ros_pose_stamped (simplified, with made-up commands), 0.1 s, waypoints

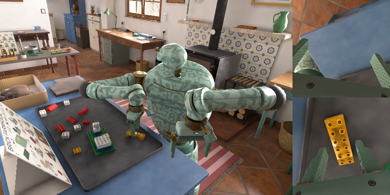R 395 -122 52, 1 0 -100, 99 12 1, 49. L 568 196 182, 1 0 -100, 53 -85 1, 110. Base. Camera 1105 281 664, -80 -39 -46, -46 89 4
right_pose: {position: {x: 0.3952, y: -0.1219, z: 0.0519}, orientation: {x: 0.664, y: 0.747, z: 0.003, w: 0.002}}
right_gripper: {position: 0.0493}
left_pose: {position: {x: 0.5676, y: 0.1964, z: 0.1823}, orientation: {x: 0.961, y: 0.278, z: 0.004, w: 0.003}}
left_gripper: {position: 0.1100}
base: {forward: 0.0000, left: 0.0000, turn_left: 0.000}

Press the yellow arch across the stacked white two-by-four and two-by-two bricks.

right_pose: {position: {x: 0.3942, y: -0.1199, z: 0.0490}, orientation: {x: 0.663, y: 0.749, z: 0.005, w: 0.000}}
left_pose: {position: {x: 0.5675, y: 0.1960, z: 0.1821}, orientation: {x: 0.961, y: 0.277, z: 0.006, w: 0.004}}
base: {forward: -0.0004, left: -0.0007, turn_left: 0.000}
